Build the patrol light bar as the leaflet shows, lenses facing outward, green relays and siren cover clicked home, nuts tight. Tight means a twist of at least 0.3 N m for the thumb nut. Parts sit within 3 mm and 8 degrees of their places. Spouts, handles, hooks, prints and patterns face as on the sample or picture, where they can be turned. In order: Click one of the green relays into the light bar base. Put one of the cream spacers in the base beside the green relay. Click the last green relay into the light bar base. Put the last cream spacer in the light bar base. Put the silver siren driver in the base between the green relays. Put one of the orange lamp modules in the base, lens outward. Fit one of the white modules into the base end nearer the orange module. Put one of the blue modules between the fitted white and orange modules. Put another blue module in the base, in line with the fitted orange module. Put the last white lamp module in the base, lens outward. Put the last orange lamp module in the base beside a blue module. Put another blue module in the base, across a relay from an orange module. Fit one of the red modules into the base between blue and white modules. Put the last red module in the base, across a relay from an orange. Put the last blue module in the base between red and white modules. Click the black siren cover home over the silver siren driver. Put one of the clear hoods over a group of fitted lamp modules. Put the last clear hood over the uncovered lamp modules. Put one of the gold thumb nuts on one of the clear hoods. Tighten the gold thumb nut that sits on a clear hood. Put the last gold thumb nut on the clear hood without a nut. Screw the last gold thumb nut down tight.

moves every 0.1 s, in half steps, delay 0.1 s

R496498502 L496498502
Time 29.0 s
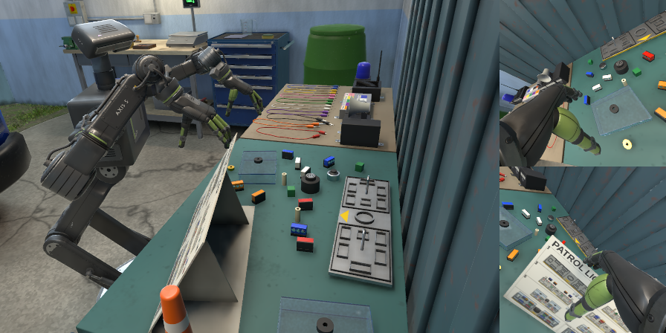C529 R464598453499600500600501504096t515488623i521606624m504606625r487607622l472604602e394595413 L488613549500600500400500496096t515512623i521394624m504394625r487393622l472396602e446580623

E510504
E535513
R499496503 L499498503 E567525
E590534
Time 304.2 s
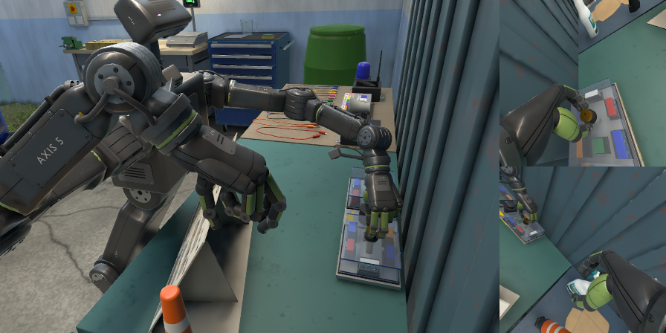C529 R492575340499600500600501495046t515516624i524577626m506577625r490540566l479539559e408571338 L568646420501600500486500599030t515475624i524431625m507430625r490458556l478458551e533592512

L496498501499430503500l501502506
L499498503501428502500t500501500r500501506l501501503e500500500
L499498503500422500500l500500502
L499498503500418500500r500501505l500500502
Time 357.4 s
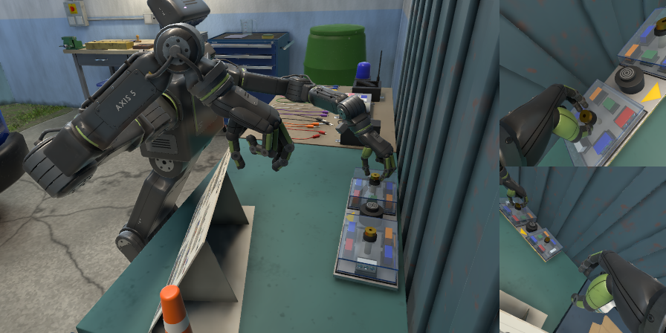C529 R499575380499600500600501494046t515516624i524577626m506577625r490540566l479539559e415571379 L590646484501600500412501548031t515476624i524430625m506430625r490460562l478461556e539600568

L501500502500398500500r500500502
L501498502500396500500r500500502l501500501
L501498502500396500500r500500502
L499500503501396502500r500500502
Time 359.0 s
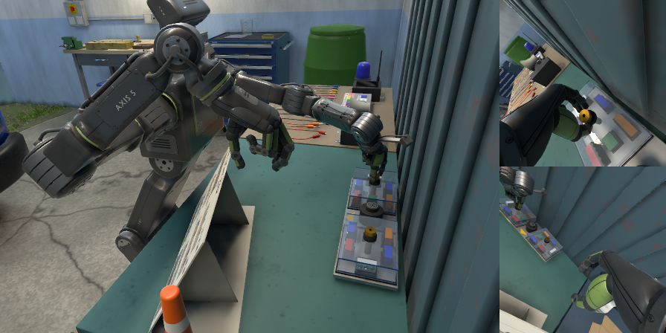C529 R499575380499600500600501494046t515516624i524577626m506577625r490540566l479539559e415570379 L591646484501600500443501418025t515473624i524433625m506433625r490460566l478461559e534596528

L497498505500524500500t500499500i500501500m500501500e513498527
L499498504500546500500t500495499i499501500m500501500r500500499
L499498504500572500500t500488497i499504499m500504498r500500497l501499498
L497498503500592500500t501481494i499508498m500508497
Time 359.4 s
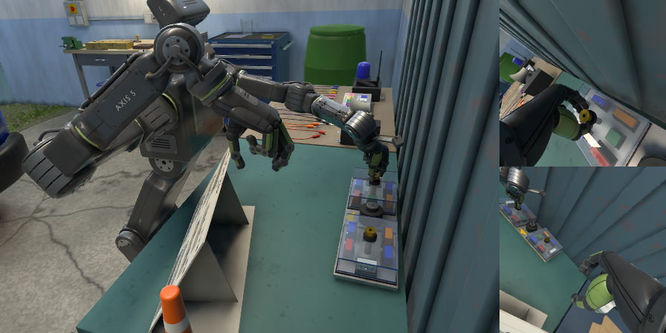C529 R499575380499600500600501494046t515516624i524577626m506577625r490540566l479539559e415570379 L591646484501600500419501441021t516471624i523435625m506435625r490460565l479461559e538597540

L497496505500600500500r500500497l501499497
L499496504500602500500t500482494i499509497m500509497r500500497
L499496503498604501500r500500497l500500498
L499496503498604501500r500500497l500500498
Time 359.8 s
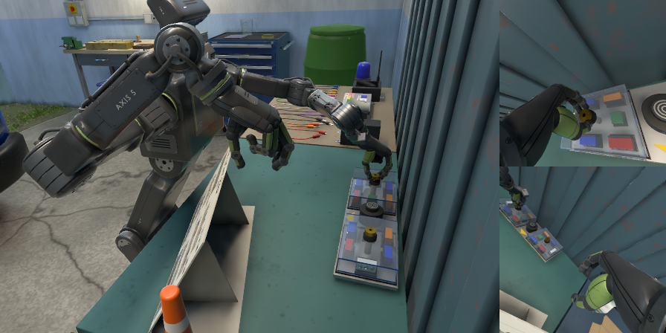C529 R499575380499600500600501494046t515516624i524577626m506577625r490540566l479539559e415570379 L590646484500600501401500514019t517470624i524435625m506436624r490460561l479460556e540598562

L499496503499598498500r500500497l500500498e499492559
L499496503497592499500
L499494503498586501500t499483495r500499498l500499498
L498494501498582501500
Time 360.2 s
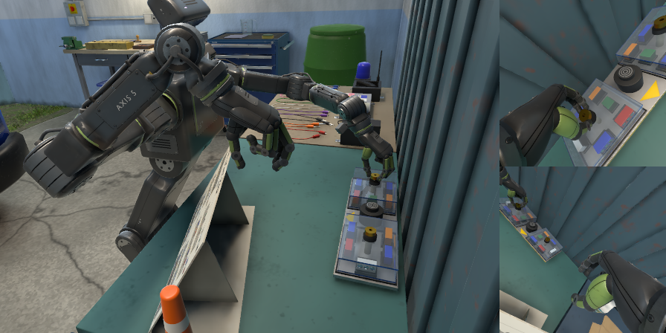C529 R499575380499600500600501494046t515516624i524577626m506577625r490540566l479539559e415571379 L590646485500600501434499575019t516469624i524435625m506435625r490460558l479460553e539597571

L498494501497578499500
L498494501497578499500r500499498l500499498
L498496501499578498500
L498496501499576498500t499488496i499506499m500506498
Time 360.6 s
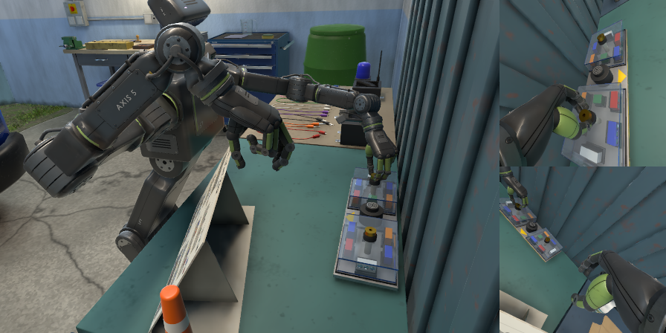C529 R499575380499600500600501494046t515516624i524577626m506577625r490540566l479539559e414571379 L590646485501600501487500599019t516470624i524435625m506436625r490459556l478458551e540599566

L498496501500570500500t499485496i499507499m500507498r499498499
L498496501500564500500t500482494i499508498m500508497
L496496501499544498500t500483494
L496496501t499484495i499507498m500506498
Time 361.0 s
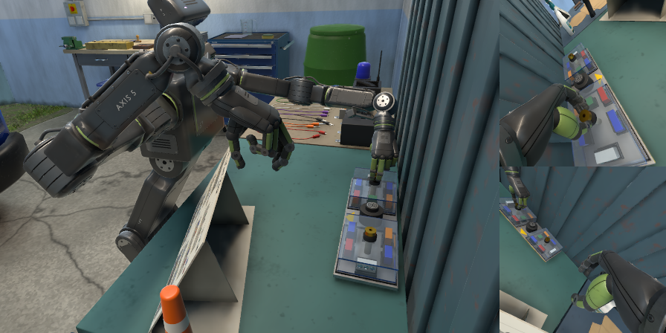C529 R499575380499600500600501494046t515516624i524577626m506577625r490540566l479539559e414571379 L590646485501600500531500595019t516471624i524436625m506436625r490457556l478458551e540596550

L496496501500504500500t499485496i499505499
Lm500505498
Lt500486496
Lt500488497i499504499m500504499
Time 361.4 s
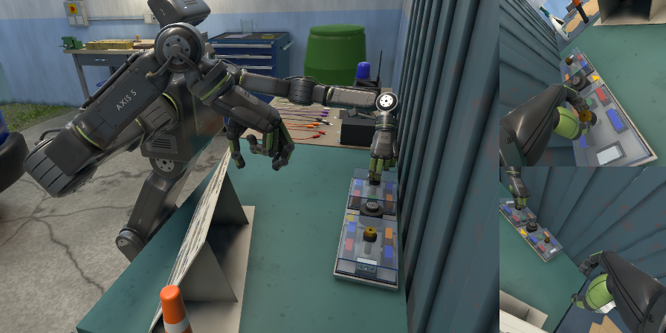C529 R499575380499600500600501494046t515516624i524577626m506577625r490540566l479539559e414571379 L590646485500600500533500595020t515471624i524436625m506436625r490457556l478458551e540595549

L496496501t500495499i500502500m500502500
L496494501502498499500t500501500i500499500m500499500
L498494501502482499500t500502500i500497500m500497500
L499496503502460499500t500504500i500495500m500495500
L497498505502440499500e501510580
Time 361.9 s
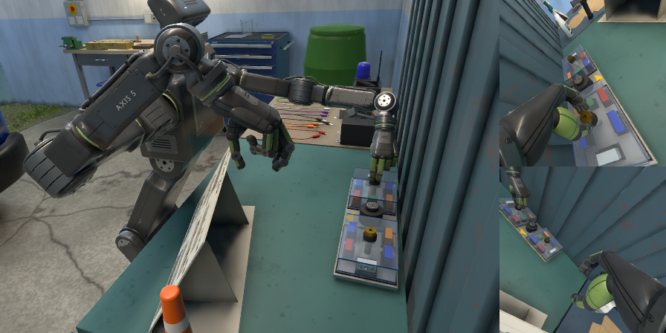C529 R499575380499600500600501494046t515516624i524577626m506577625r490540566l479539559e414571379 L590646484500600501518499598027t515475625i524433625m506433625r490457556l478458551e540597555

L496498506500424500500m500497500
L497498505498420501500i500499500r500502502l500501502
L497498503498420501500i500499500r500501504l500501503
L498498501500422500500r500503505l501502506e497498524
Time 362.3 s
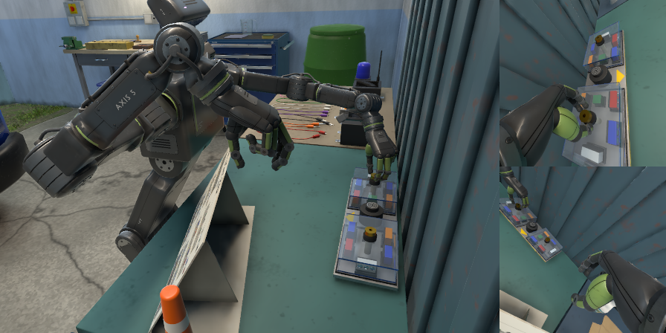C529 R499575381499600500600501494046t515516624i524577626m506577625r490540566l479539559e414571379 L590646485500600501461499592031t515476625i524431625m506430625r490458557l478459552e540597570

L497498499500420500500r500501506l501501504
L498500501498418501500l500500503
L501496502497416499500m500499500r500500504l500500502
L501498502500406500500r500500502
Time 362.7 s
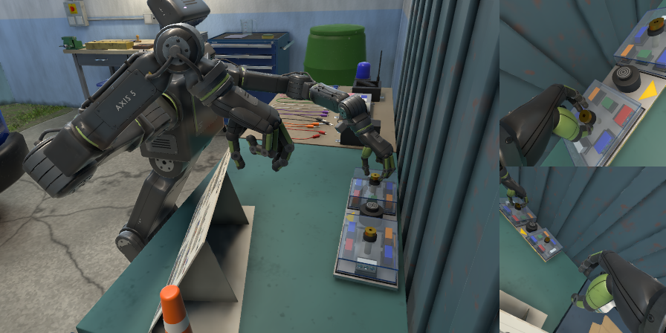C529 R499575380499600500600501494046t515516624i524577626m506577625r490540566l479539559e415571379 L590646484500600500415500553031t515476625i524430625m506430625r490460564l478460557e540597569

L501500502500398500500r500500502
L500500500500396500500l501500501
L499498503500394500500r500500501e495498403
L499498503500394500500r500500501
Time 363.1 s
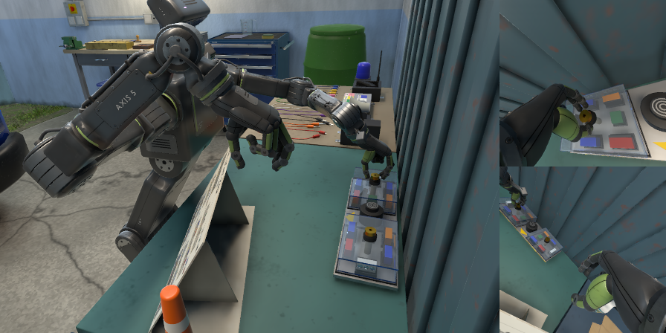C529 R499575380499600500600501494046t515516624i524577626m506577625r490540566l479539559e415570379 L590646484501600500402501478032t515476625i524430625m506429625r490460565l479460559e540598553

L499498503501398502500l500501501
L497502503501408502500
L497500503501422502500e470478398
L497498503501454502500
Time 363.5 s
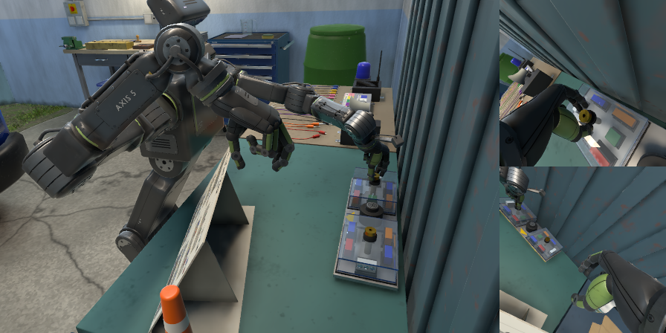C529 R499575380499600500600501494046t515516624i524577626m506577625r490540566l479539559e415570379 L591646484500600500439500421032t515476625i524430625m506429625r490460566l478461559e534596530

L497496505502484499500
hold
hold
Lt500494500i500506500m500505500
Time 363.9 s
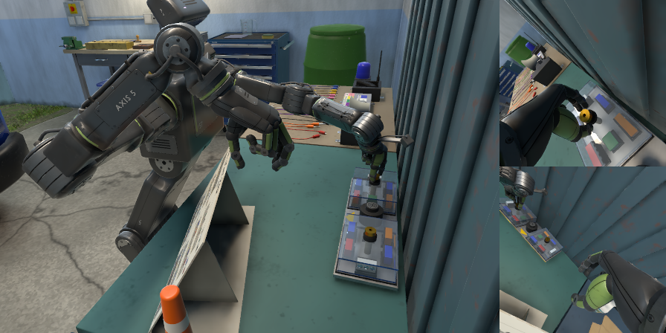C529 R499575381499600500600501494046t515516624i524577626m506577625r490540566l479539559e415570379 L591646484501600501445501417032t515476625i524430625m506429625r490460566l478461559e533595528

L499500503e499492496
L499498503500502500500t500494500m500505500e500490500
L499496504498506501500t500498499m500501499e505490509
L497498505498524501500t501491497i499504498m500504498r500500498l501500499
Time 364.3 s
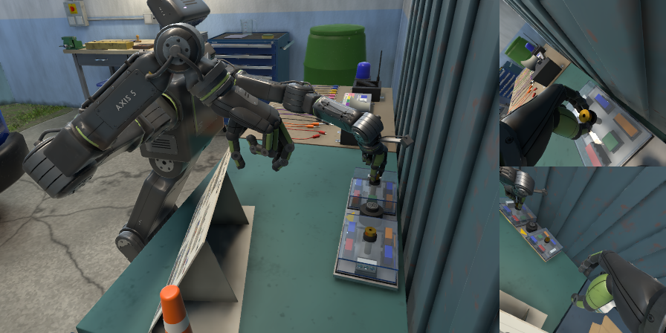C529 R499575380499600500600501494046t515516624i524577626m506577625r490540566l479539559e415570379 L591646484500600500443501418022t515472625i524435626m506434625r490460566l478461559e534593529

L497498505500546500500t501484495i498508497m500507497r500500497l501500497
L499496504500572500500
L499496504500592500500t500487496i499506498m500505498r500500497l501500497
L497496505500602500500t500485495i499507498m499506498r500500497l501499497
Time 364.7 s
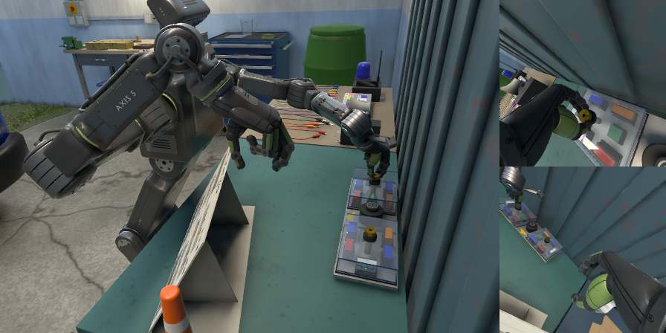C529 R499575380499600500600501494046t515516624i524577626m506577625r490540566l479539559e415570379 L591646484500600501410500457019t516470624i523436625m507435624r490460563l479461557e539595546

L497494505500604500500t500483495i499508498
L499494504498604501500t499482495m500507498r500500497l500500498
L499494504498602501500t499482494i499510497m500508497l500500498
L499494504497596499500t499483494r500499497l500500498e497496560
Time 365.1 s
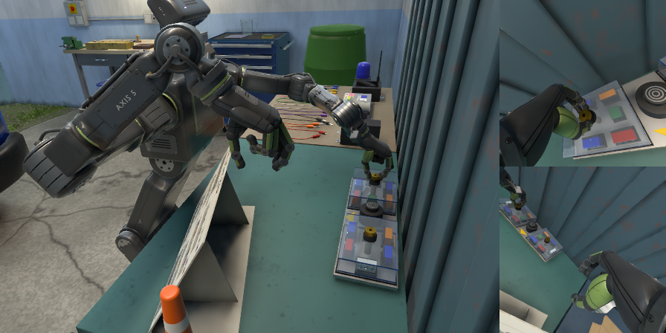C529 R499575380499600500600501494046t515516624i524577626m506577625r490540566l479539559e415571379 L590646484500600501406499533018t517469624i524436625m506435625r490460560l479460554e540595566

L499496504497590499500t498485495i499509498m500508497l500499498
L499494503497586499500t498486496i499508498m500507498r500499498
L499494503498580501500t498487496r500499498l500499499
L501494502500578500500t499489497i499507498m500507498l500499499
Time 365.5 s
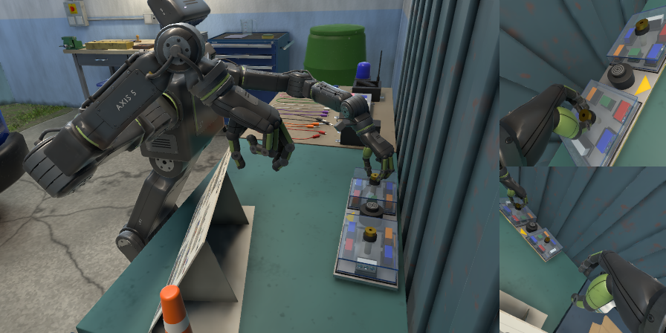C529 R499575380499600500600501494046t515516624i524577626m506577625r490540566l479539559e414570379 L590646485500600501445499583019t515469624i524436625m506434625r490459557l479459552e540595572

L501494502500576500500t499490497i499506498m500506498r499499499
L499494503498576501500t499491497i499505498r499498499
L499496504497574499500t499492498i499504499m500504498
L501496504499570498500
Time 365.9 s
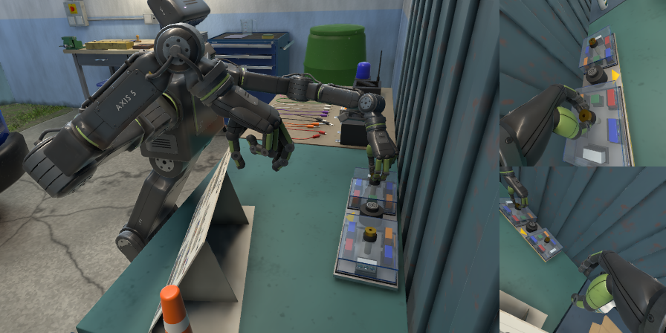C529 R499575380499600500600501494046t515516624i524577626m506577625r490540566l479539559e414571379 L590646485500600501498499600019t515470624i524436625m507434625r490457556l478459551e540597563

L501496502499564498500t499493498i499503499
L499496503500548500500i499504499
L497494503500524500500t499491498
Lt499488497i499506499m499505499
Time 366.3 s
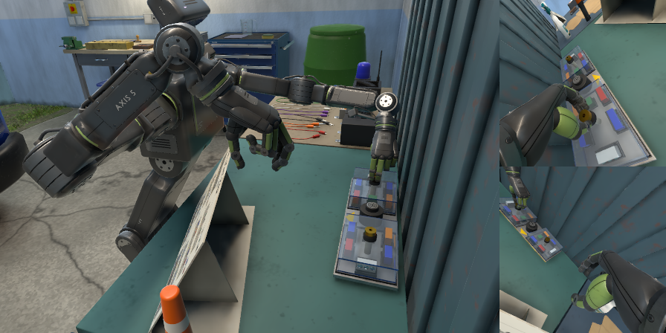C529 R499575380499600500600501494046t515516624i524577626m506577625r490540566l479539559e414570379 L590646485500600500533500595020t515470624i524436625m507434625r490457556l478459551e540594548

Lt499491497i499504499m499504499
hold
Lt499493498i499503499
Lt499494499m500503499
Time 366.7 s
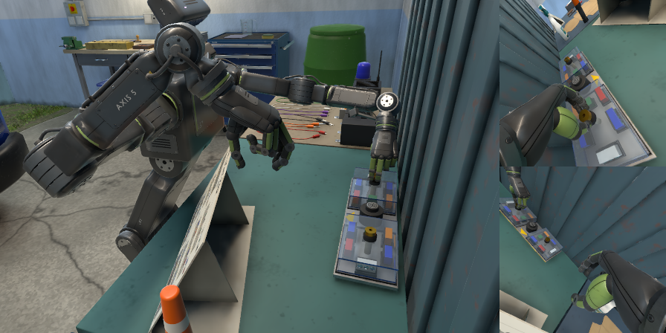C529 R499575380499600500600501494046t515516624i524577626m506577625r490540566l479539559e414570379 L590646485500600501533500594020t515470624i524436625m506434625r490457556l478459551e540594548

L498492501t499493498m500504499
Lt499492498i500504499
L497494503t499490498i500505499
Lt499490497m500505498
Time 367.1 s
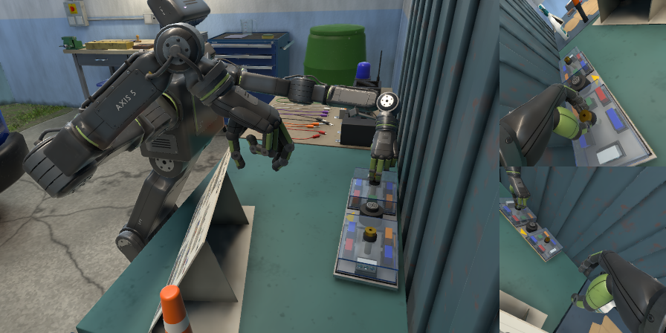C529 R499575380499600500600501494046t515516624i524577626m506577625r490540566l479539559e414570379 L590646485500600501533499594020t515471624i524436625m506435625r490457556l478459551e540594548

Lt499492498i499504499m500504498
Lt499495499i499502499m500503499
L497492503t500498500i500501500m500501500
L497492503497496499500t500501500i500499500m500499500
L499492503497478499500t500503500i500497500m500497500
L499496504500456500500t500504500i500495500m500494500e504510564
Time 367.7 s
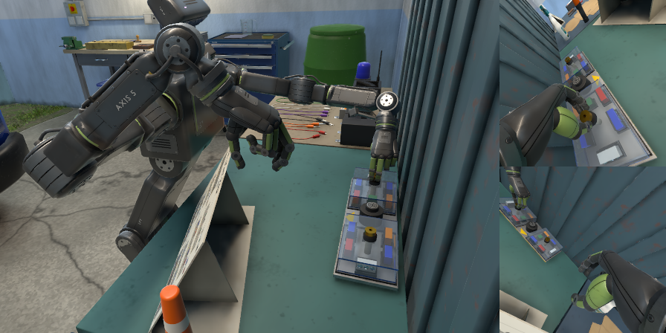C529 R499575380499600500600501494046t515516624i524577626m506577625r490540566l479539559e414570379 L590645484501600500529500596023t515473625i524436626m506434625r490457556l478459551e540595553

L497498505501436502500t500505499i500493500m500496500r500502504l500500503
L495498504501424502500t500503500i500496500r500501504l500501503
L494498502498420501500r500502507l501502506
L496500499498422501500l500501504
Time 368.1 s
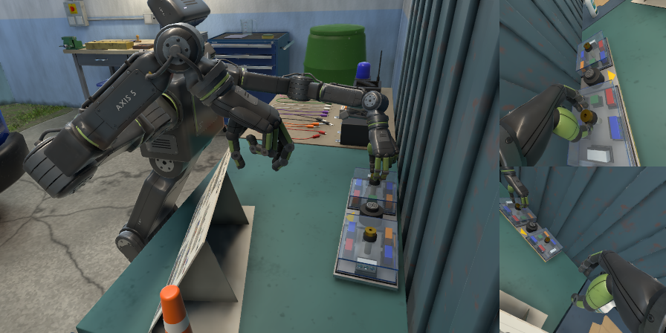C529 R499575381499600500600501494046t515516624i524577626m506577625r490540566l479539559e415571379 L590645485500600501480499598032t515477625i524429626m506429625r490458559l478459554e540596569

L498498501498426501500r500500504l500500503
L498498501498424501500r500500502l500500502
L498498501499420503500r500500502
L499498503501418502500
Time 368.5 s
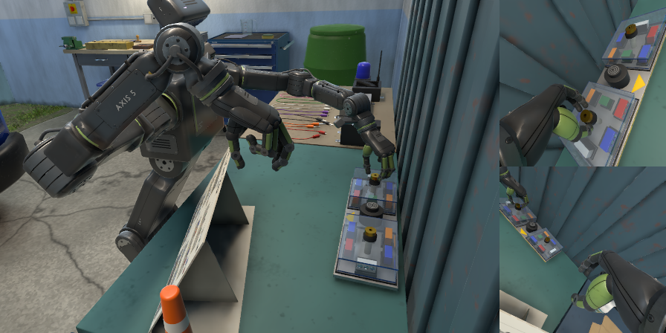C529 R499575380499600500600501494046t515516624i524577626m506577625r490540566l479539559e415571379 L590646485500600500430500571032t515477625i524429626m506430625r490459564l478460558e540594571

L501498502500408500500r500500502l501500501
L500498500500400500500
L500498500500396500500
L501498502500394500500l500501501
